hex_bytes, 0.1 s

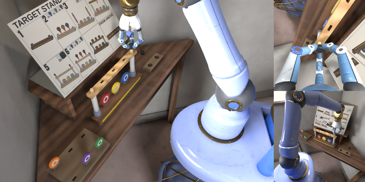R -31 613 797, 0 100 0, -85 1 53, 14, tips 0 -14 145, 14 8 146, -12 7 146. Base. Camera 1620, -1 75 66, 100 1 0

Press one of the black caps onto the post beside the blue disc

7FD7F981C800800800FFF800800800800800800800800800800800800
